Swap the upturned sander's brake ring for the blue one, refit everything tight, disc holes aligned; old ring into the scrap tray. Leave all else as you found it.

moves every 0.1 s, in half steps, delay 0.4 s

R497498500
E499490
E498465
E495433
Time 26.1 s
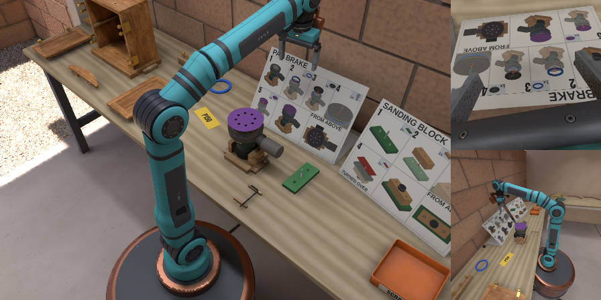C545 R556688531500600500420500560110

E494408
E493404
E495423
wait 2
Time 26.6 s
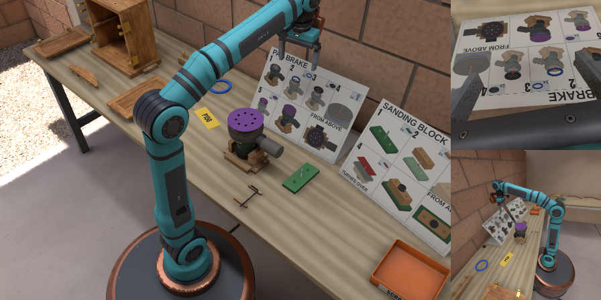C545 R556688532500600500420500560110

hold
hold
hold
hold
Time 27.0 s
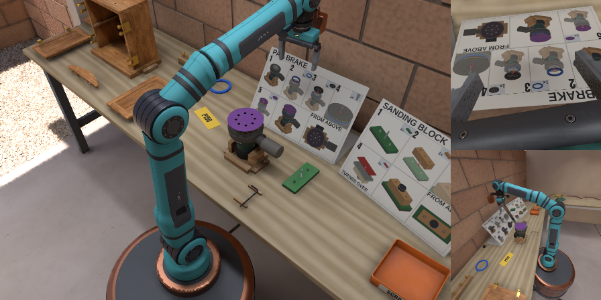C545 R556688532500600500420500560110

hold
R478494484
R456492468
R426486445
R404484432
R392482423
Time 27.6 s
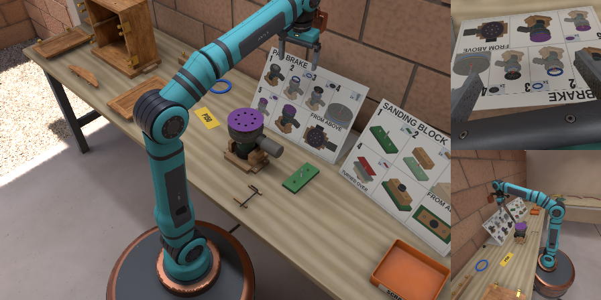C545 R556688532500600500420500560110

R387484419
R386484418
R386484418
R386482418
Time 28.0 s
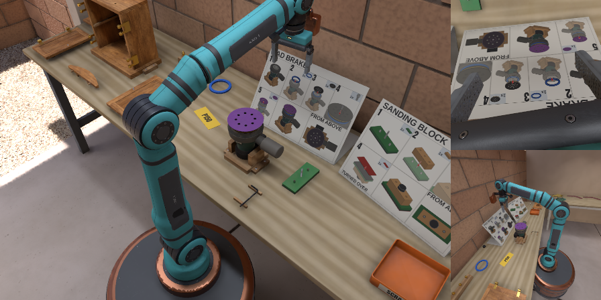C545 R546687524500600500420500560110

R386482418
R386482418
R386482418
R386482418
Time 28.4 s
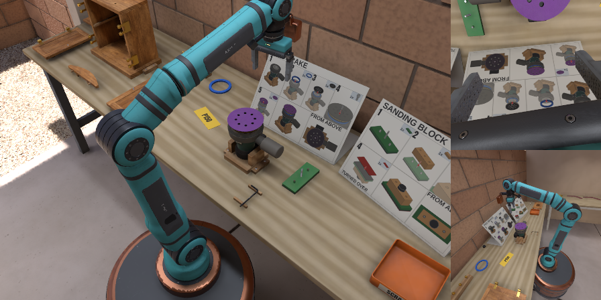C545 R528685511500600500420500560110

R390484420
R403486430
R423488443
R451492464
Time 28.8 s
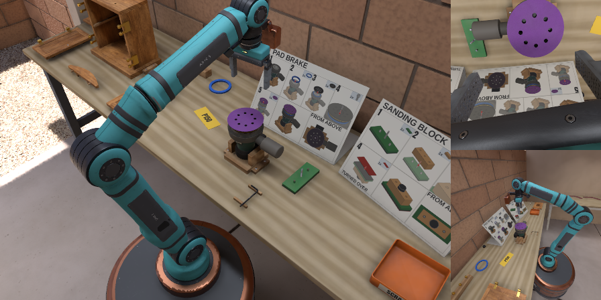C545 R511682499500600500420500560110

hold
hold
hold
R499498498
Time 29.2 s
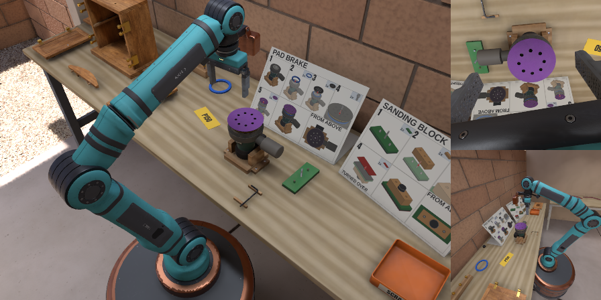C545 R496680488500600500420500560110

hold
hold
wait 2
R499498498
hold
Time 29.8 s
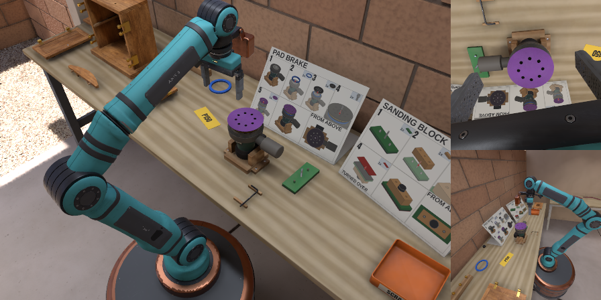C545 R494680487500600500420500560110

hold
B497497500
B488490500
B475479500
B464470500
B457464500
B456463500
B460466500
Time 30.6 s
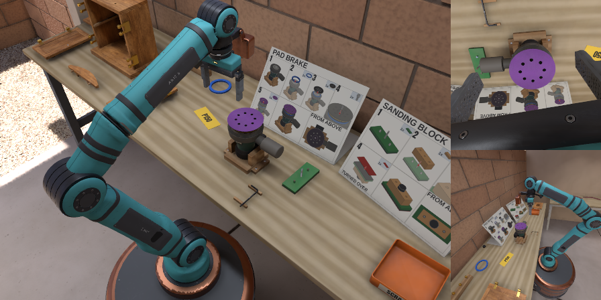C545 R494680482500600499420500560110

B470474500
B482485500
hold
hold
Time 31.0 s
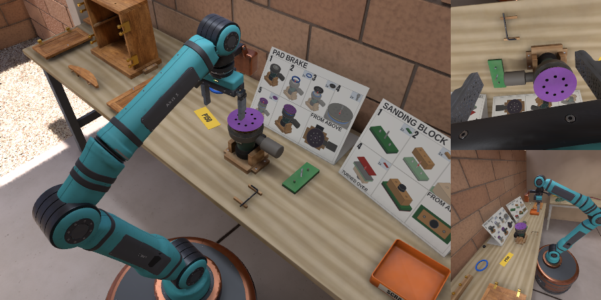C545 R496680459500600500420500560110

hold
R500498500
hold
hold
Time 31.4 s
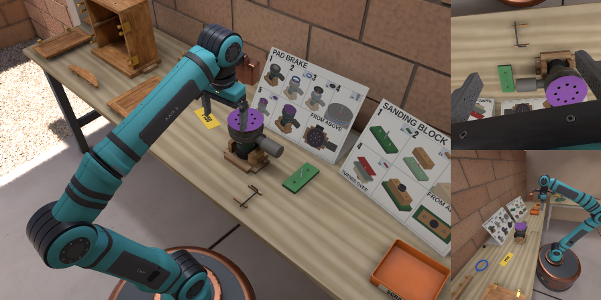C545 R496680453500600500420500560110

hold
R500502503496492498496
R498506507494480495487
R498512514486464491500
R498518518479450488488
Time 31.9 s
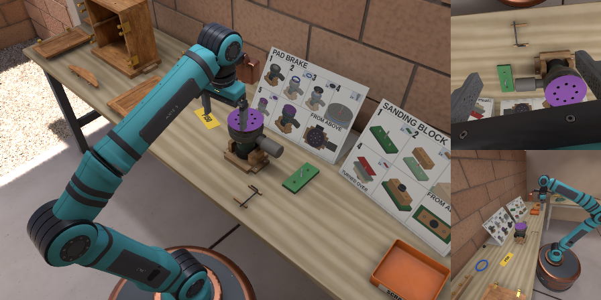C545 R496680454500600500420500560110

R497522525472434485500
R497526529466424484489
R498526531462416483500
R498526534460414485489
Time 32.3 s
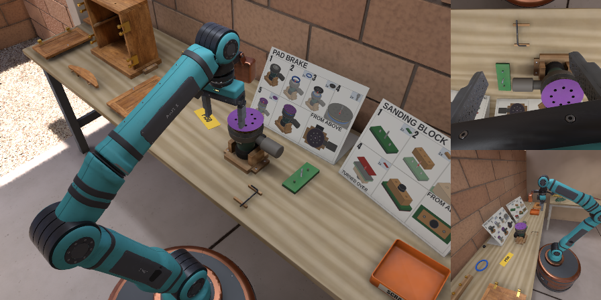C545 R496681455504600494412506547085

R498526535457414487500
R498526536455414488489
R499526534455416488500
R499524535452416487489
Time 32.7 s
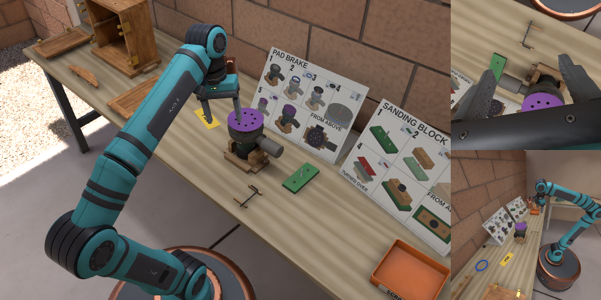C545 R496685460519596480402520505063

R498522535451418489500
R500522536447418489490
R500522536445420489500
R500522537443422490489
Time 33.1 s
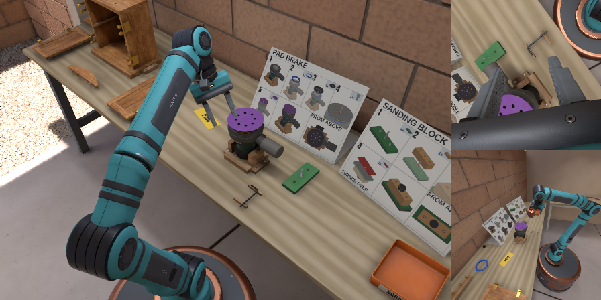C545 R496690465537588470413521456041

R498520537441424488500
R498520538440424489493
R497520539438426487500
R498520540436428484500
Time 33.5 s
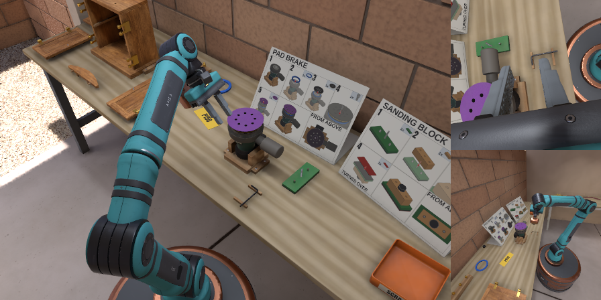C545 R496693471556576466442507419020

R497518541434430484500
R497518542432432481500
R496518541430434480500
R497518542431436478500
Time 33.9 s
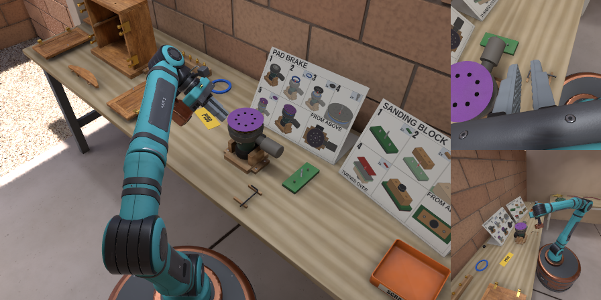C545 R496697477574560470478480405013

R495518542430438475500
R494518544428440474500
R493518543428442470500
R492518545425444467500
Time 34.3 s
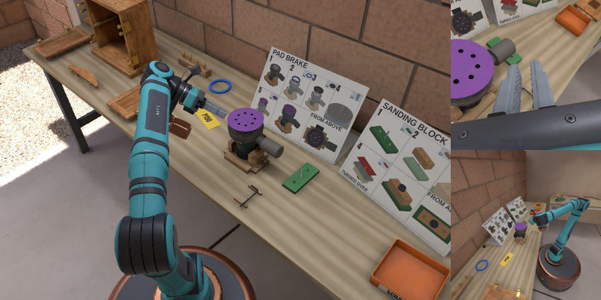C545 R496700484589542481507446416013

R491516545427446464500
R491516543429450461500
R490516539436456461500
R491514536444462465500
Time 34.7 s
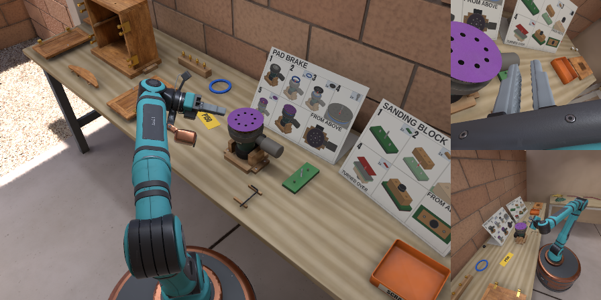C545 R495703491597524498519417447013

R492510527457470471500
R492506521469478479500
R495504511480488487500
R496502505490494493500
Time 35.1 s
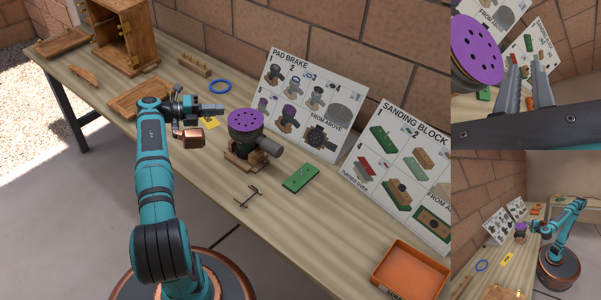C545 R494705498598507517509402485013

R499500502
hold
hold
R499524498
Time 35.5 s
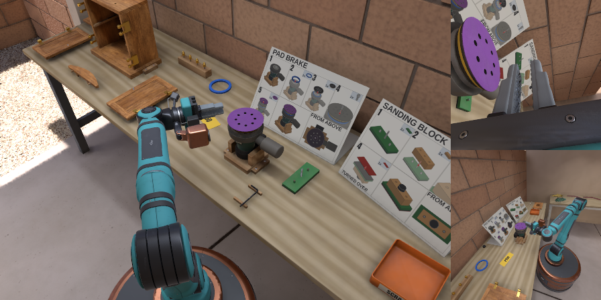C545 R493706500597500526501400500013

R500552500
R500582500
R502592501
R510580503
R516556502
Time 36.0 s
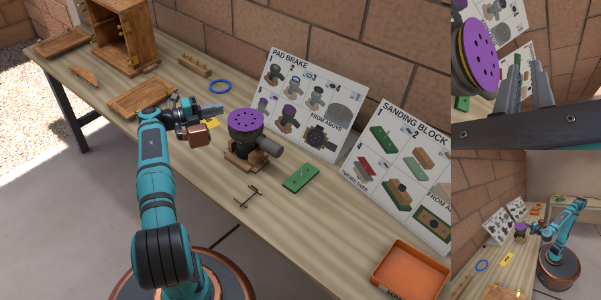C545 R493708500597500526500400500013

R516530503
hold
hold
hold
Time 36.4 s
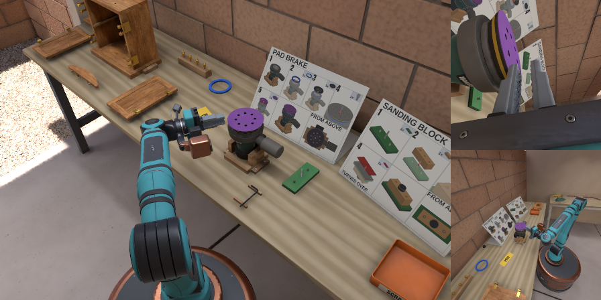C545 R494721501597500526500400500013

hold
R500498500
R502498500
R504498501
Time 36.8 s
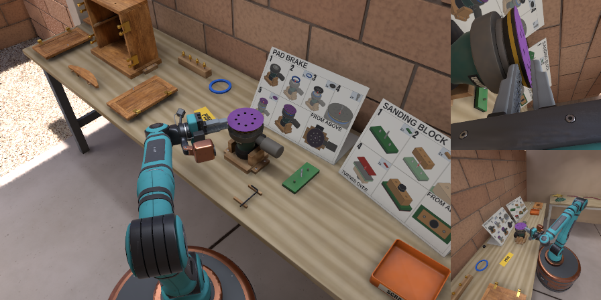C545 R496724501597500526500400500013

hold
R504498501
R504498501
R504498499
R504496499
R498498499
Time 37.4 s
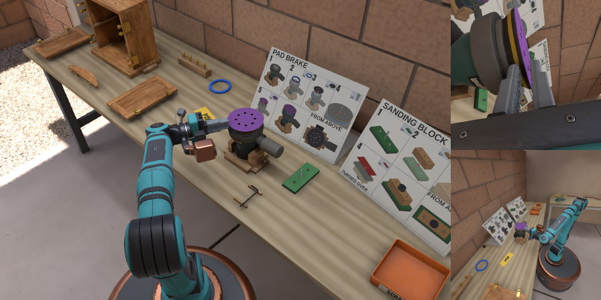C545 R496724502597500526500400500013

hold
hold
hold
hold
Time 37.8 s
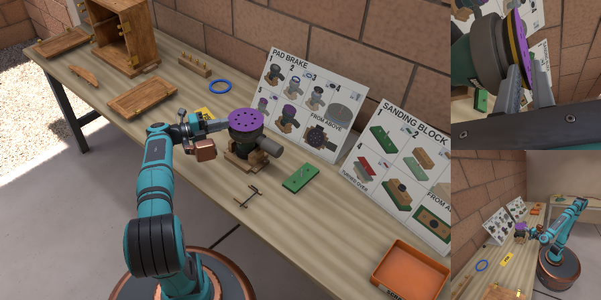C545 R497724502597500526500400500014

hold
R499498497500500500487
R501498498
hold
R501496498
hold
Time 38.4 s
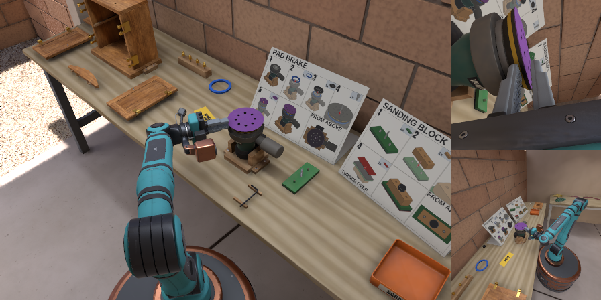C545 R497724502597500526500400500006

R501496499501498499500
hold
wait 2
R500496500
R500494500
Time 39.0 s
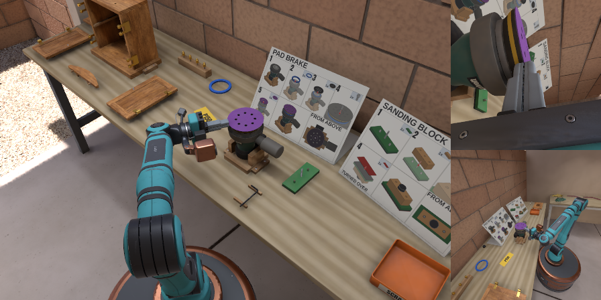C545 R497724502596500526500400500000

R500490500
R500488500
R502484498
R502482498
R502478498
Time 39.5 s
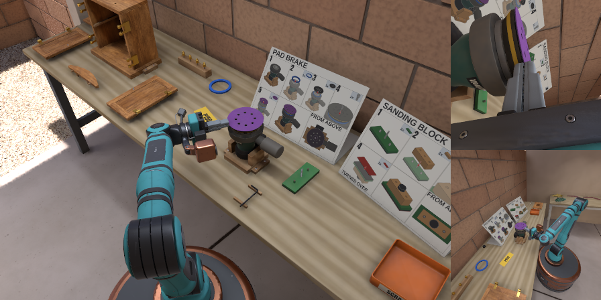C545 R497723502596500527500400500000

R500476500
R500480500
hold
hold
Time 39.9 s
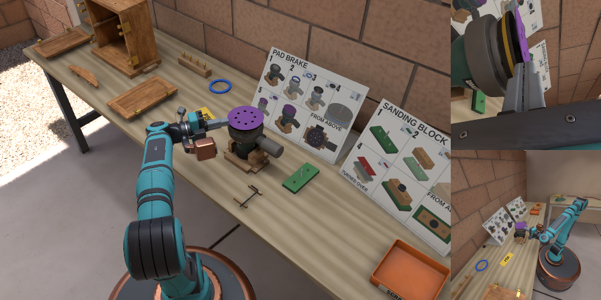C545 R497721502596500527500400500000

hold
hold
R483496506500490500500
R464494517500478500500
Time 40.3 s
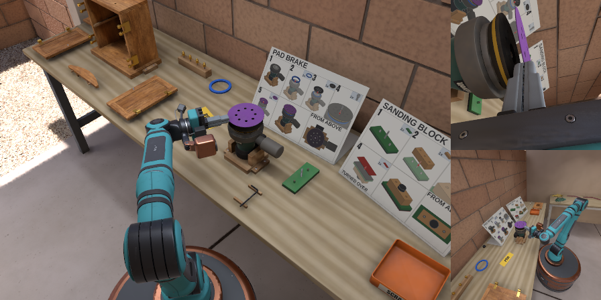C545 R497719502596500527500400500000

R438488534502460501500
R414486546500446503500
R393494554498438504500
R378508553497438503500
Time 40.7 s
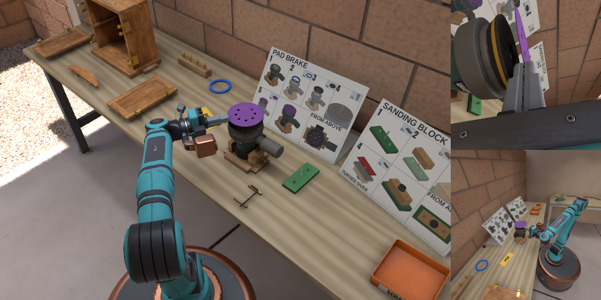C545 R495718503595500530500400500000

R370536542497450505500
R367562534497466507500
R370584525497482509500
R372594519495490507500
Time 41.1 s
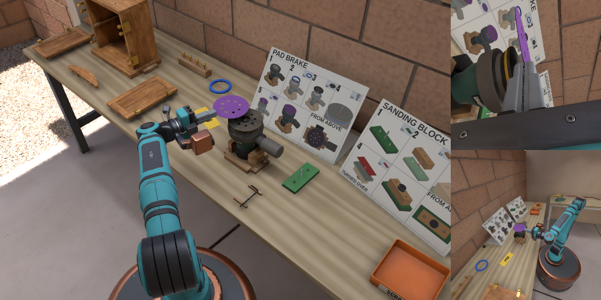C545 R481717510583502556502400500000

R375598515496496505500
R378598514497496503500
R378598514
R378598513498498499500
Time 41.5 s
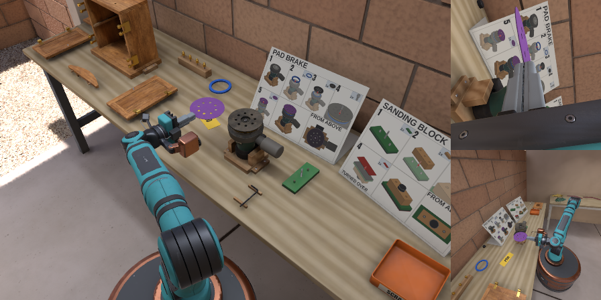C545 R462728515574506567505400502000

R377598512499498497500
R378598513501498494500
R379596513504496493500
R380594511505496491500
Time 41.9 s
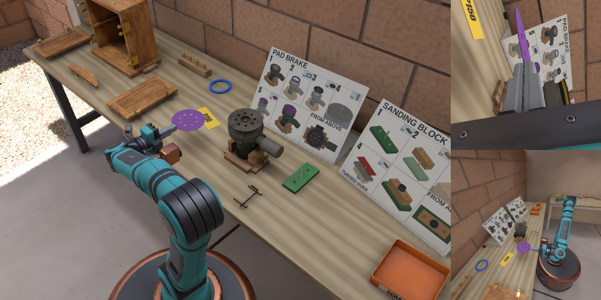C545 R443743517572507569507400504000

R394586511506496492500
R413574508504496493500
R445560505503498495500
R470548500
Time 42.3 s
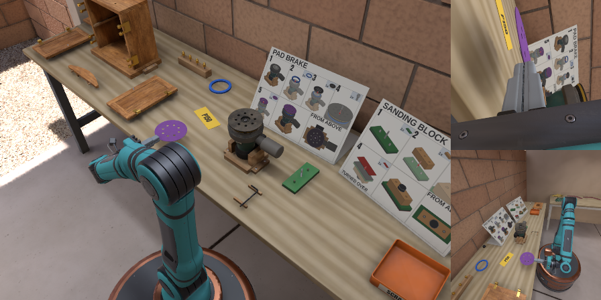C545 R424758519572504570503400502000

R488532498
hold
hold
hold
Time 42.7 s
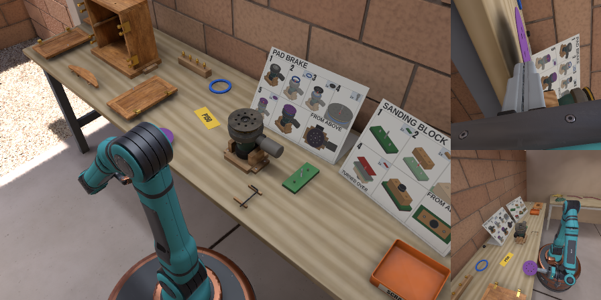C545 R413769521571500571500400500000

hold
hold
hold
hold
hold
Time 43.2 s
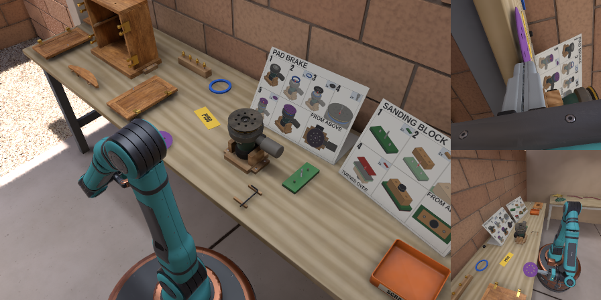C545 R413771520571500571500400500000

R503500497
R502504497
hold
R500504497
hold
R500500497
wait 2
R500498497500500500513
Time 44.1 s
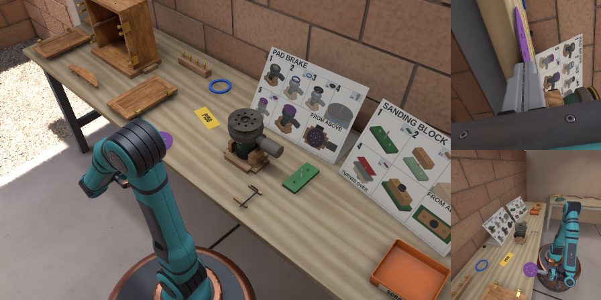C545 R413772520571500571500400500000

hold
hold
hold
R491498486502500501500
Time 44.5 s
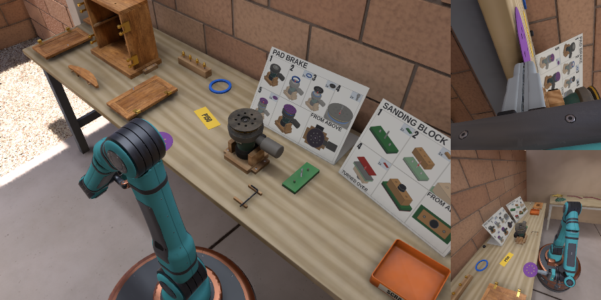C545 R413772520571500571500400500012

R476496468503500504500
R474494450511506512500
R490492443522514526500
R515490442535524541500
R536488441546532553500
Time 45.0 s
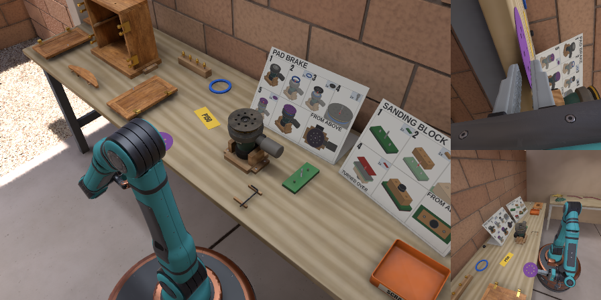C545 R412772519571500571500400500013

R550486439554538559500
R554486435559540560500
R555486433563542559500
R553486432565544556500
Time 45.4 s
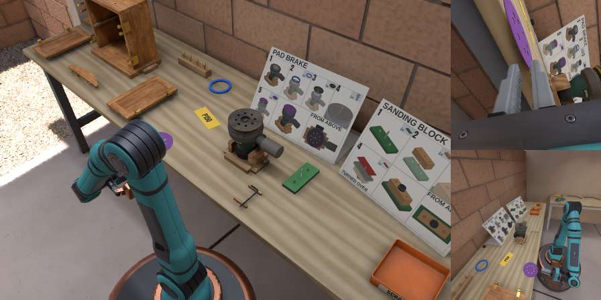C545 R412771510577503564517403484013

R553486432566548555500
R552486434569548552500
R552486434569550548503
R551486433571552544500
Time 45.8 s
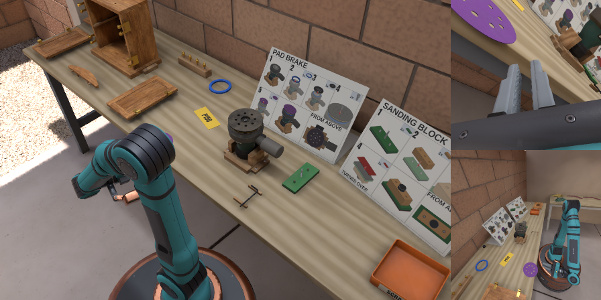C545 R420769501587511548538423449013

R553486433571554541500
R552486431571556538500
R552486432570556536500
R551486431572558533500
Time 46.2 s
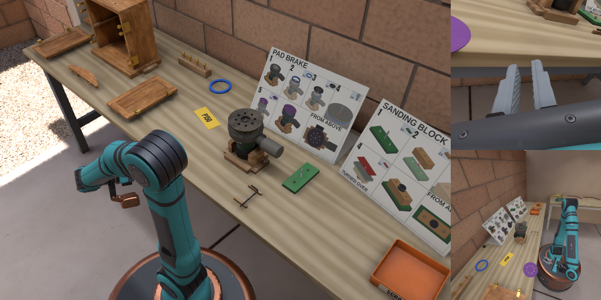C545 R428768491593521530537459417016

R551486431571560529500
R549486432571562526500
R550486430569564523500
R547486430569566521500
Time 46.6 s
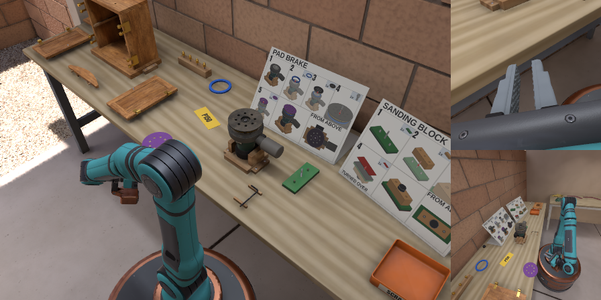C545 R436766481594532512513499401016

R547486431567568517500
R547486431567570514500
R547486431564572513500
R546486431564574510500
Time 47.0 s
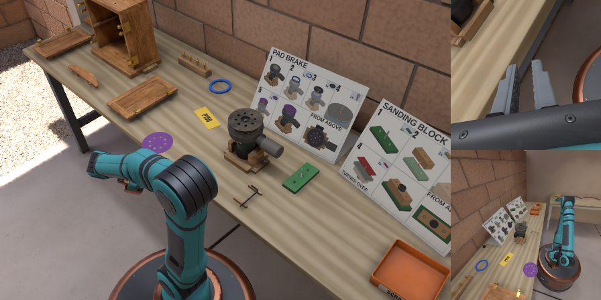C545 R444764470590544495478536409016

R545486432561576506500
R544486433559578505500
R546488440557578501503
R547490450555580500500
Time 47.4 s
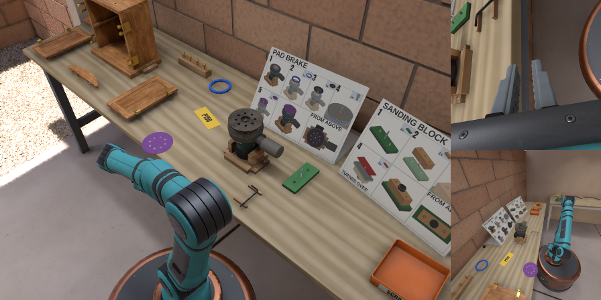C545 R452762460581555480445560442016

R547494465554582497500
R545496482551582495500
R544500492550582492500
R545502500547584491500
